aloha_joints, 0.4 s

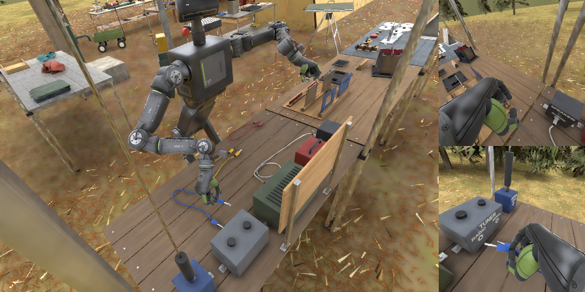R joints 15 56 -29 110 10 -86 125, 481 -420 78, 47 7 -88, 14 -99 0, 0, tips 17 36 106, 19 53 108, 7 45 63, -10 43 56, -22 42 51. L joints 100 78 -97 132 48 -84 126, 457 335 269, 40 -24 -88, -51 -86 0, 10, tips 17 -29 106, 17 -65 108, 6 -44 74, -10 -40 66, -22 -40 59. Torso joints 442. Base. Camera 922 -740 827, -58 49 -65, 71 69 -11
[1.741, 1.356, -1.699, 2.307, 0.842, -1.474, 2.193, 0.11, 0.017, -0.029, 0.106, 0.017, -0.065, 0.108, 0.006, -0.044, 0.074, -0.010, -0.040, 0.066, -0.022, -0.040, 0.059, 0.256, 0.971, -0.502, 1.920, 0.179, -1.496, 2.186, 0.00, 0.017, 0.036, 0.106, 0.019, 0.053, 0.108, 0.007, 0.045, 0.063, -0.010, 0.043, 0.056, -0.022, 0.042, 0.051, 0.442, 0.000, 0.000, 0.000]

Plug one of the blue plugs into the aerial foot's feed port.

[1.744, 1.342, -1.697, 2.312, 0.843, -1.490, 2.204, 0.11, 0.017, -0.028, 0.107, 0.017, -0.065, 0.108, 0.006, -0.044, 0.075, -0.010, -0.040, 0.066, -0.021, -0.039, 0.058, 0.249, 0.978, -0.496, 1.913, 0.186, -1.480, 2.188, 0.00, 0.018, 0.042, 0.103, 0.020, 0.048, 0.105, 0.007, 0.044, 0.063, -0.010, 0.043, 0.056, -0.021, 0.042, 0.051, 0.442, 0.000, -0.044, 0.000]
